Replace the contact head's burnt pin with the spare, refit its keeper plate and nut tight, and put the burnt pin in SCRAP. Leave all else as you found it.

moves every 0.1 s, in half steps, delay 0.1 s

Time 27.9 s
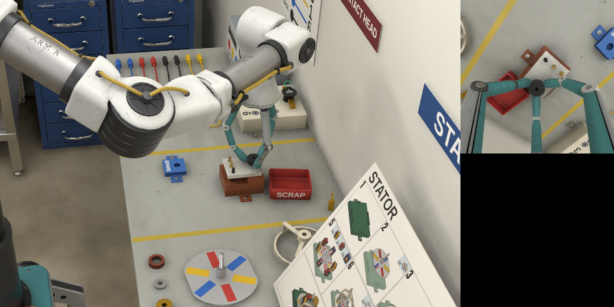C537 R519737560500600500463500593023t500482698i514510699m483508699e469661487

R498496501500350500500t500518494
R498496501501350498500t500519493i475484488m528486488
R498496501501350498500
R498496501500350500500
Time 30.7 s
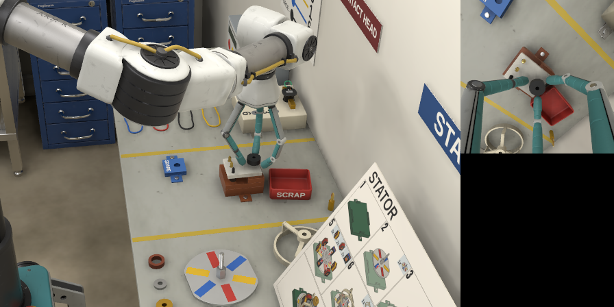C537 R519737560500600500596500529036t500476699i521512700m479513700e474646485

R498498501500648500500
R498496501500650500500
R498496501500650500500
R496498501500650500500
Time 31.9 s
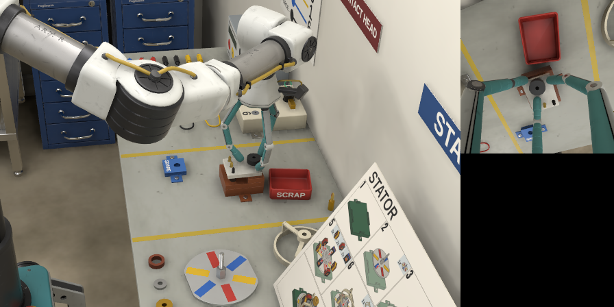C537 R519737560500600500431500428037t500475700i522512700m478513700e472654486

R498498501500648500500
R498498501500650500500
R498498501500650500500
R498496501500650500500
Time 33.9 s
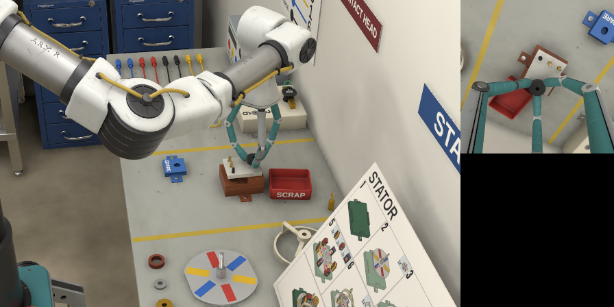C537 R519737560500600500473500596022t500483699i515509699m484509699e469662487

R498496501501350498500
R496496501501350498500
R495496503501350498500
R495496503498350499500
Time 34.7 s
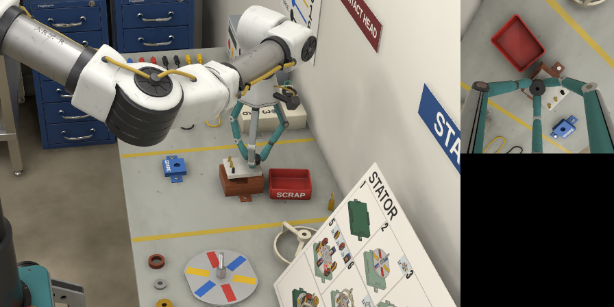C537 R519737560500600500411500454022t500483699i515509699m485509699e472655486

R498496501500350500500
R498496501500350500500
R498496501500350500500
R498496501500350500500
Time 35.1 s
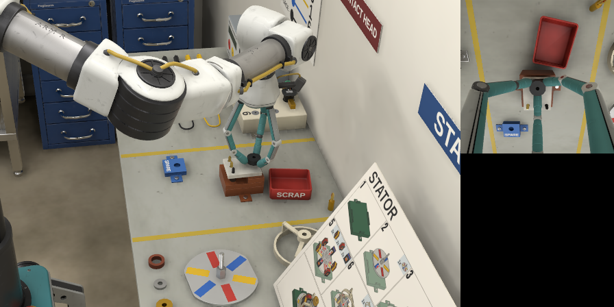C537 R519737560500600500480500402022t500483699i516509699m485509699e473652485

R498496501500350500500
R498496501500350500500
R498494501500350500500t500520493i473484488
R498494501500350500500
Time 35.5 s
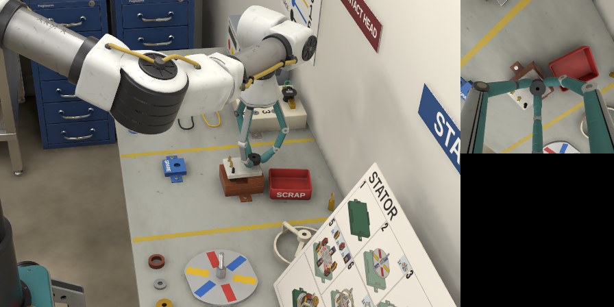C537 R519737560500600500563500423022t500483699i516509699m485509699e474649485

R498494501500350500500
R498494501500350500500
R498492501500358500500
R498492501500400500500
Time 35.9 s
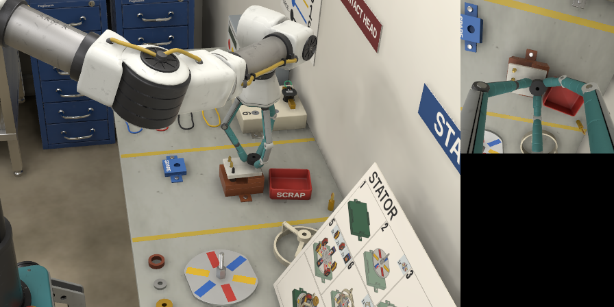C537 R519737560500600500599500489022t500483699i515509699m485509699e474647485

R498496501500446500500
R498498501
hold
hold
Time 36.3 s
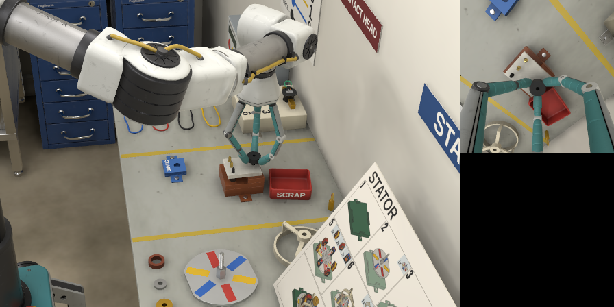C537 R519736560500600500590500543022t500483699i515509699m485509699e475646485

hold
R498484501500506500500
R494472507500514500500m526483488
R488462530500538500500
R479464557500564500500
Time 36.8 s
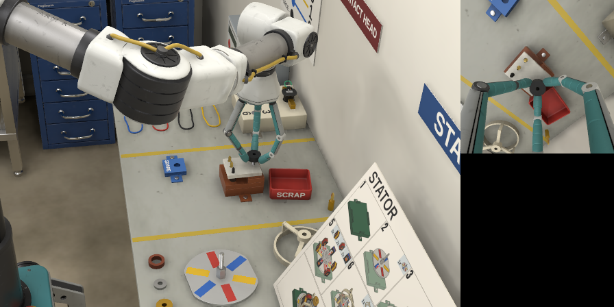C537 R519734560500600500591500541022t500483699i516509699m485509699e475645485

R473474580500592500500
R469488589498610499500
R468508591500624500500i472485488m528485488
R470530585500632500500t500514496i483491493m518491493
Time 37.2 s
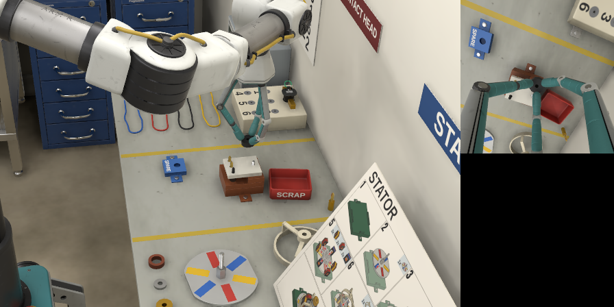C537 R516730572500600500600500495000t500493695i504501695m496501695e477645493

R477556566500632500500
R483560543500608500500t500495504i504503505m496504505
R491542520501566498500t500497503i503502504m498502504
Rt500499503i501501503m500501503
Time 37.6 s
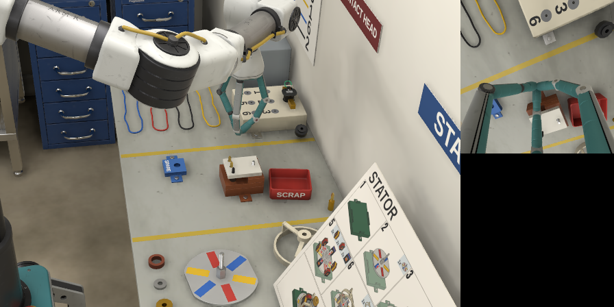C537 R512738584499600499570500429000t500493697i505502697m495502697e477651504

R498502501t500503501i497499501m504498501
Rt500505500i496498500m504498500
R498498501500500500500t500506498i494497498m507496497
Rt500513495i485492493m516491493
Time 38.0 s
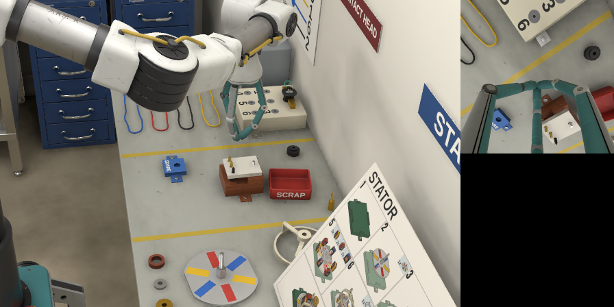C537 R511740585500600500561500420000t500493700i506503700m495503701e476653504

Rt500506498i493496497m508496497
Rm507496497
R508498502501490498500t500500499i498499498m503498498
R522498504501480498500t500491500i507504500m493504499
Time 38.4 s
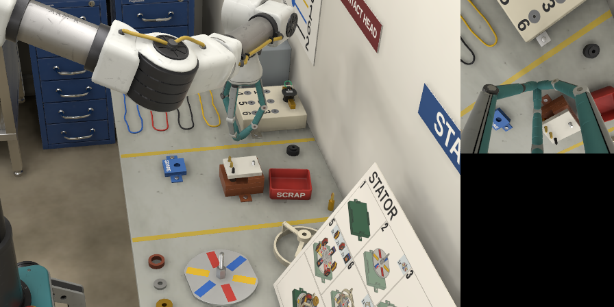C537 R511740585500600500561500421000t500494700i505503700m495503700e476653504

R536500505501466496500t500483500i515508500m485509499
R544500507500456494500t500483500i515509500m484509500
R546500506500446492500t500490500i510506500
R548500506499440489500
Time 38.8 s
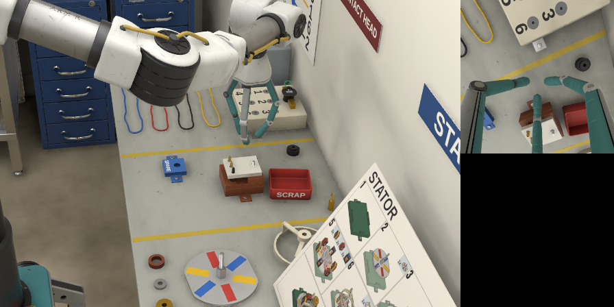C537 R517741586502600501573499432028t500478699i518510699m483510699e477652506

R548500506499436489500
R549500509497434487500
R550500507497432487500
R548500506495434488500
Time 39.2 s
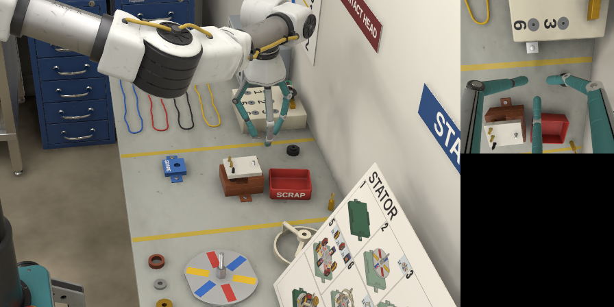C537 R527741587508600501594493468036t500475700i521512699m479512699e478650509

R548500506495438488500
R547500508494442490500
R546500508496450491500
R540500504496458493500
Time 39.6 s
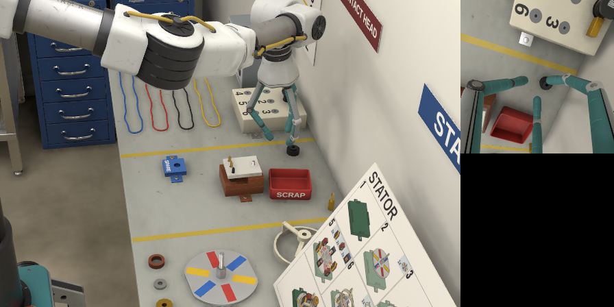C537 R535742587513599502599487500036t500475700i522512699m479512699e478649513

R528498503497472495500
hold
hold
R498498501
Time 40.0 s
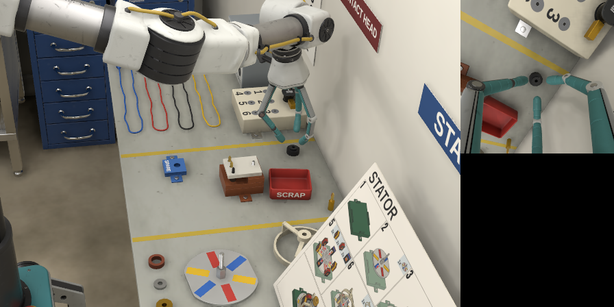C537 R541742588515599503597485520037t500475700i522512699m479512699e478648516

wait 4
R498498499
hold
hold
hold
R496508501
R496520501
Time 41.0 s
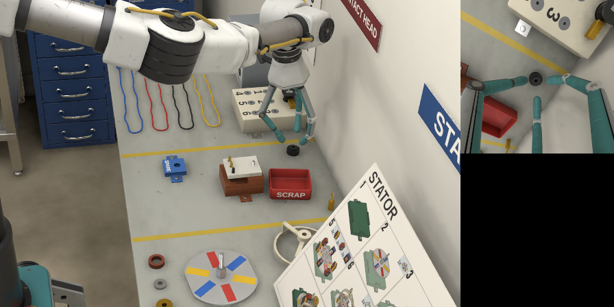C537 R542742588515599503597484520037t500475700i522512699m479512699e478648516

R496530501
R498532501
R498530501
R498524501
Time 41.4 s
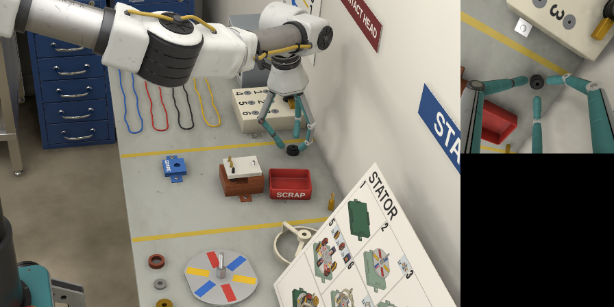C537 R541746588515599503597484520037t500475700i522512699m479512699e478650517

R498514501
hold
hold
Rt500503500i498499500m502499500
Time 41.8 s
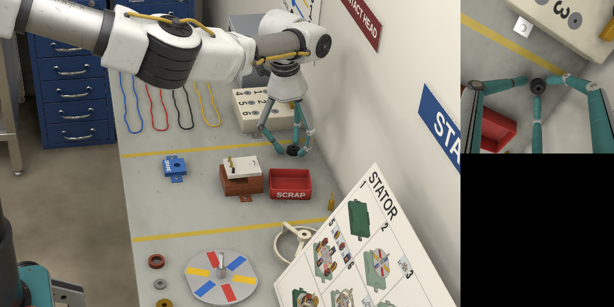C537 R541750588515599503597484520036t500475699i522512699m479512699e477652519

Rt500505500i496498500m504498500
Rt500505500i496498500m504498500
Rt500505500i496498500m504498500
Rt500505500i496497500m504498500
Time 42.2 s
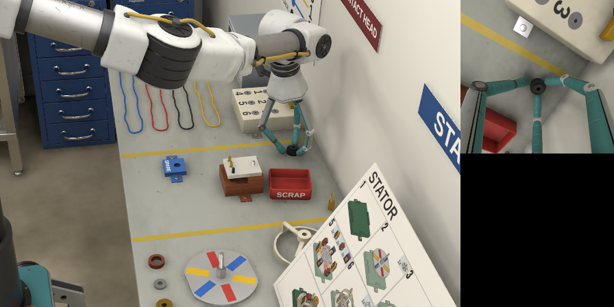C537 R541750588515599503597484520028t500480699i518511699m482510699e477652519

Rt500505500i500499500m501500500
Rt500503499i496497498m505497498
Rt500506497i490494496m510494496
hold
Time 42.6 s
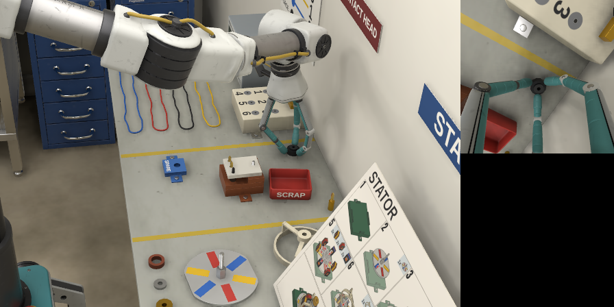C537 R541750588515599503597484520025t500483700i518510699m483510699e477652519

Ri490496497m508494497
hold
hold
R498490501i491495498m508495498
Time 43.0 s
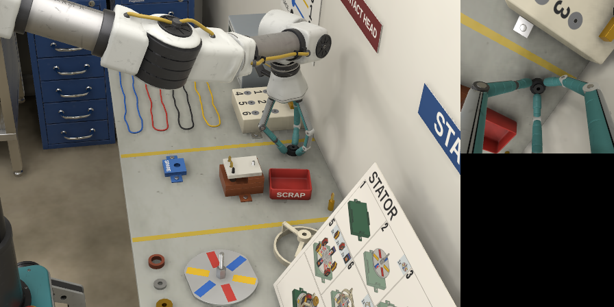C537 R541750588515599503597484520024t500483699i516510699m483509699e477652519

R496482499
R490468497500502500500
R481458495502506501500
R463454490504518499500
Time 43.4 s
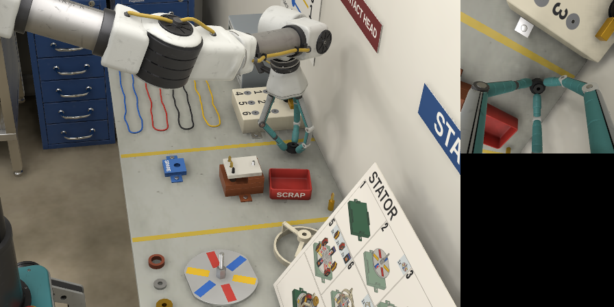C537 R541747588515599503597484519024t500483699i516510700m483509699e477651517

R444454483511530497500
R431460478518542494500
R424466476524550494500t500505499i492495497m509496497
R420470475531558494500
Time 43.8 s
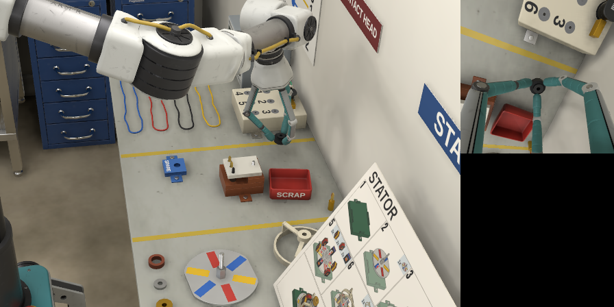C537 R532740585519598507598481500024t500483699i516510700m483509699e478648505

R420472475537564493500
R418474473543570495500
R418474473549572496500e452528384
R419476471556574498500
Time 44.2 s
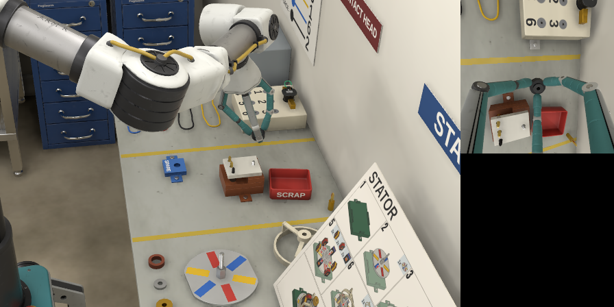C537 R519735581529594520589481459024t500483699i516509699m484510699e474649486

R419476469560574499500
R421478463565574505500
R424482459570574508500
R431488449574570511500
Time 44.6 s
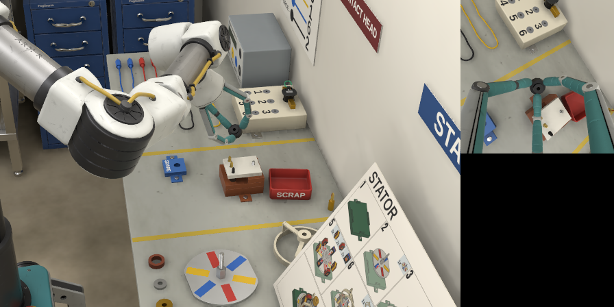C537 R507731576542583536562503421024t500483699i516509699m484510699e463655466

R437494440577566514500
R448500431578562516500
R457506429575556520500
R468508440561542518500i491497497m508494498e400494422
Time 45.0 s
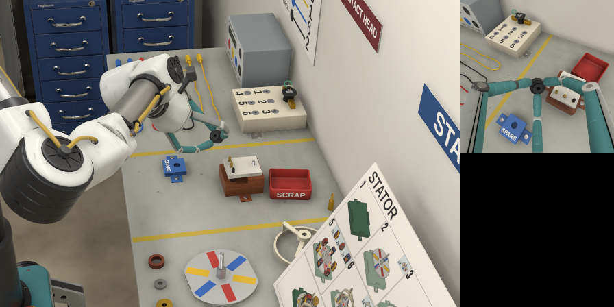C537 R498729567554567552526545415024t500483699i516509699m484510699e444659447

R479506455546528514500e409510445
R486506465534520511500e409526462
R490506468530518510500e407532470
R489506464530520510500i493495497m510496496e406530473
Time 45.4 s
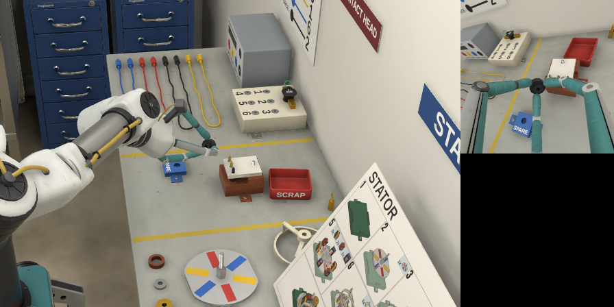C537 R494730559558556559507569428024t500483699i515510699m483509700e427661436

R487510453536522513500e398522471
R484512442545524516500e388516471
R481520431549526519500e385512474
R477528428548524521500i491496497m508495497e396506479
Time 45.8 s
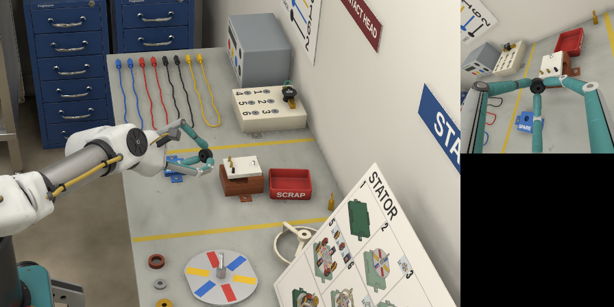C537 R493731552562547564492584446023t500483699i517509699m484509699e410666432

R481542437542520521500e422508490
R486556451534518519500
R494560469523514514500
R498556485
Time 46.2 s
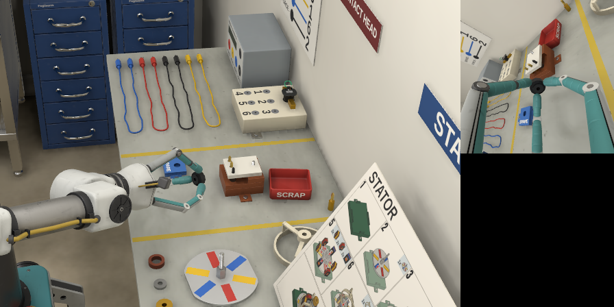C537 R490737542564539566478592467023t500483699i516510699m484509699e396668430

R497540497
hold
hold
R498500501
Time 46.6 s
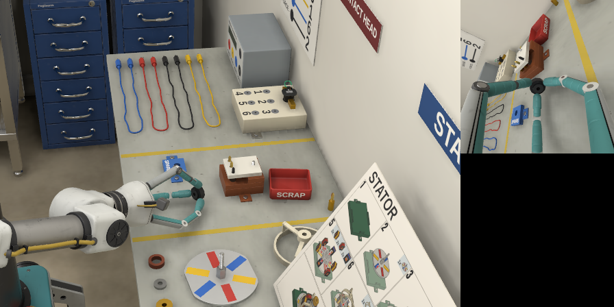C537 R490745540565538566474593473023t500483699i516510699m484509699e396671432

hold
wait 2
R498502501
R498506501
R498510501
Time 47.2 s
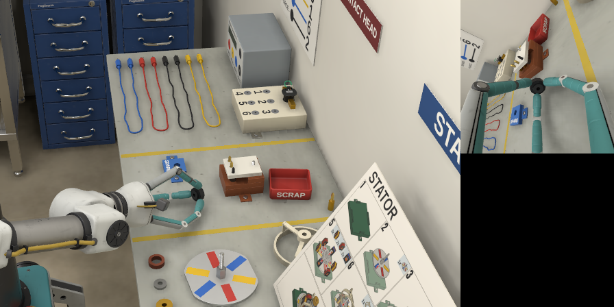C537 R490746540565538566474593473023t500483699i516510699m484509699e396671432

R499512502e516498500
R499512502
R499512502
hold
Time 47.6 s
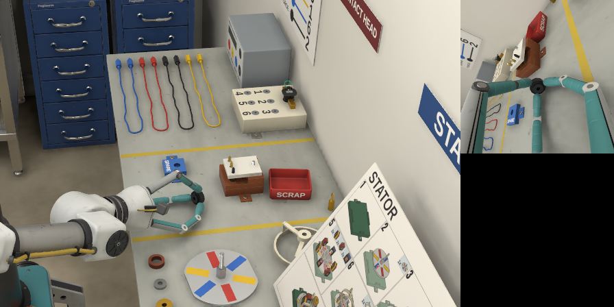C537 R490748540565538566474593473023t500483699i516510699m484509699e397671433

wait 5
R499498502
hold
hold
hold
Rt500504499i494496498m506497498
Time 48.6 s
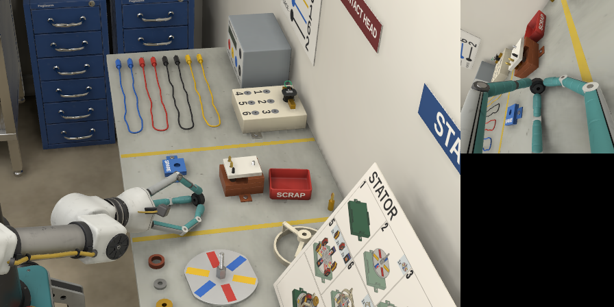C537 R490749540565538566474593473023t500483699i516510699m484509699e397672433

Rt500501500i498499500m502499500
Rt500499500i501500500m499500500
Rt500499500i501501500m499501500
Rt500498500i501501500m499501500
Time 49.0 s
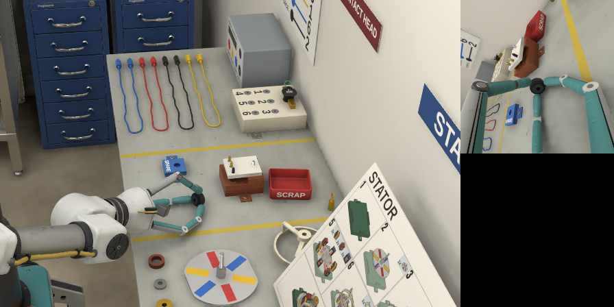C537 R490749540565538566474593473026t500481699i518510699m482510699e397672433

Rt500498500i501501500m498501500
hold
hold
hold
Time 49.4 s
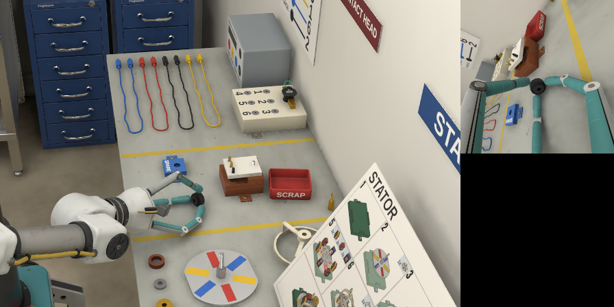C537 R490749540565538566474593473029t500479699i519511699m481510699e398672433

hold
R493496496i501501500
R488496491
R485494488
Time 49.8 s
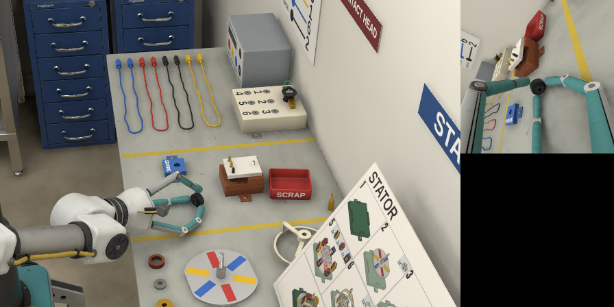C537 R489749540565538566474592473030t500479699i519511699m480511699e397672433

R485494486t500499500m501500500e505476487
R483494487m500501500
R485492486t500498500
R485488488t500499500
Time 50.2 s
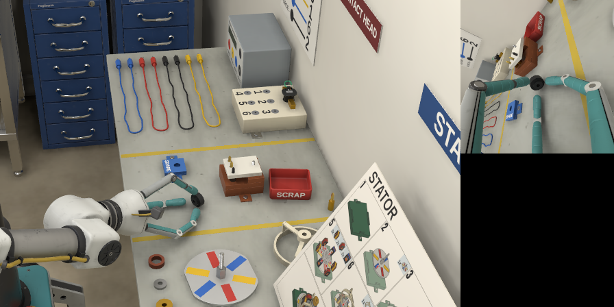C537 R487748537565538566473592473031t500478699i520511699m481511699e397669431

R488484491
R491480494495500505500
R494476498489500512500t500497500i503501500m497501500
R498472501480500520500t500491500i508504500m492504500
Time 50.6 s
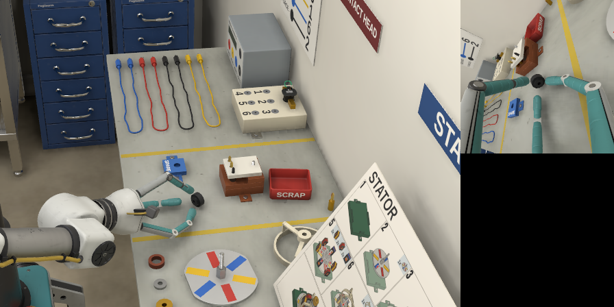C537 R485746535564540566472592471032t500477699i520512699m480512699e395666429

R499468504473500526500i507504500m493504500
R498466506464500534500
R500466508458500541500e517520513
R502466509453500544500
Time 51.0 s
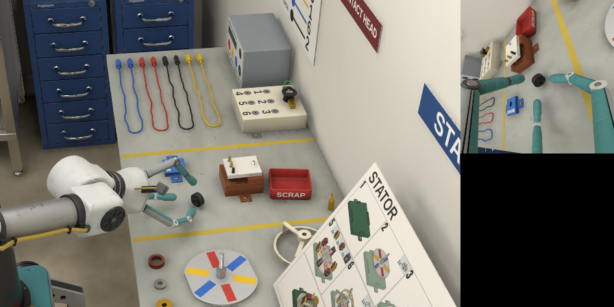C537 R485742535556560557458580457049t500469699i527516699m473516699e392666429

R508468510449500547500
R512472511448500548500e616556563
R512478516451500547500e629564585
R513484520453500546500e632562603
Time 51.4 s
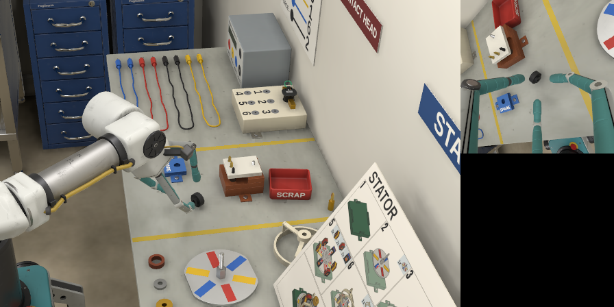C537 R486739536536586536440551439050t500468699i527516699m473516699e405673436

R517490523453498544500
R518492525456498540500
R518496525462498536500
R517498523470500527500
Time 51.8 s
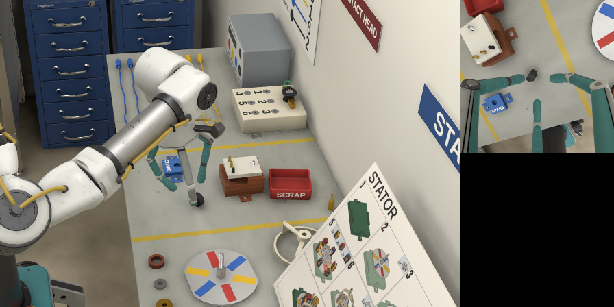C537 R487739538512599512431517430050t500468699i527516699m473516699e428683454

R515498521478500519500e562498562
R509498513487500511500e539492533
hold
hold
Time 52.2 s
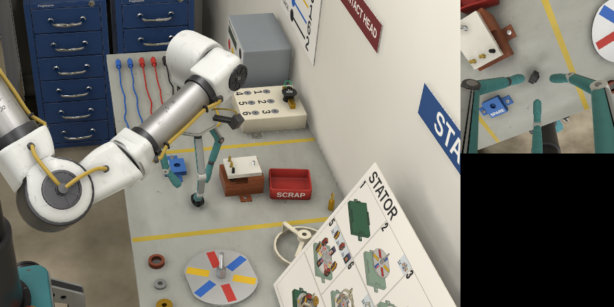C537 R489740540500600500430500428050t500468699i527516699m473516699e440684467

hold
R498512501e501490488
R496524499e503484482
R497534497e498488483
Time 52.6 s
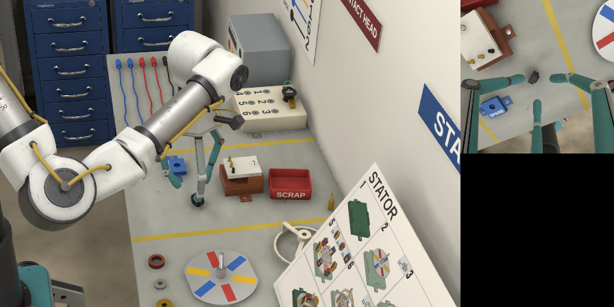C537 R489741540500600500430500428050t500468699i527516699m473516699e441683467

R495534495e493496486
R493524494
R489512493
R487502493
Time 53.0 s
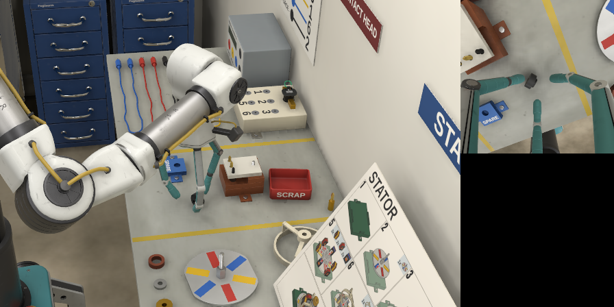C537 R489746539500600500430500428050t500468699i527516699m473516699e441682465

R488498491
R488498491
R486498490
R486500490
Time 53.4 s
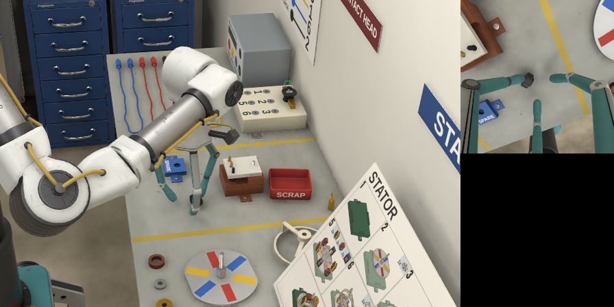C537 R487746537500600500430500428050t500468699i527516699m473516699e439682463

R485500488
R486496490
R488492491
R493486496
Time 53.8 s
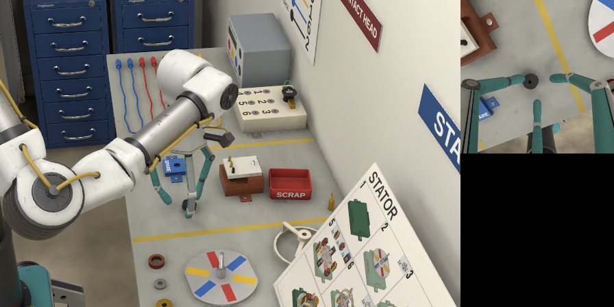C537 R485747535500600500430500428050t500468699i527516699m473516699e438681460

R495482497
R498478499
R498478499
R498484501
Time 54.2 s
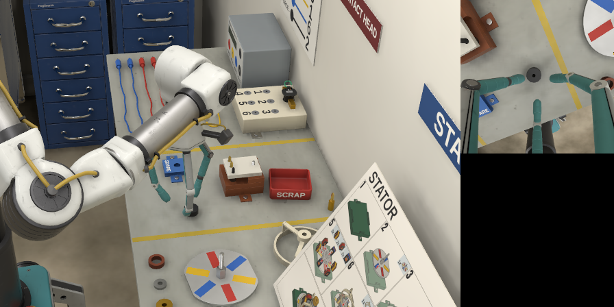C537 R484744534500600500430500428050t500468699i527516699m473516699e438680459

hold
hold
hold
R499482504500508500500t500497500i503502500m497502500
R502462507500518500500t500491500i508504500m492504500
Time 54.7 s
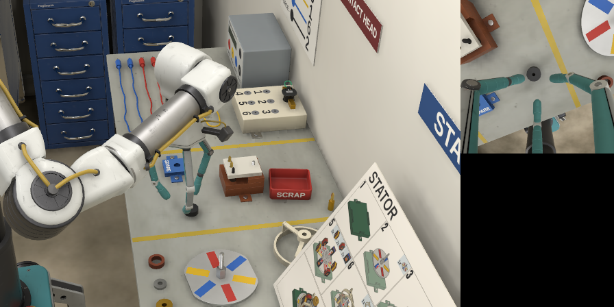C537 R484743534500600500430500428050t500468699i527516699m473516699e438680459

R516438517500530500500t500487500i512507500m488507500e533476507
R531426531500538500500t500489500e558458517
R561438553500544500500e578456543
R584460574500546500500i502501500m498501500e581468571
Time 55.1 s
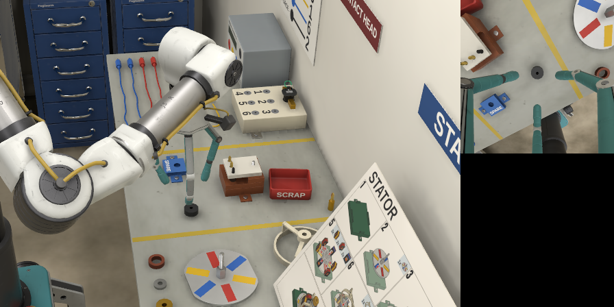C537 R487734537500600500420500440075t500456699i538522700m462522699e443677461

R601480588500548500500
R606492592500546500500
R596504585500540500500
R580518573499534498500
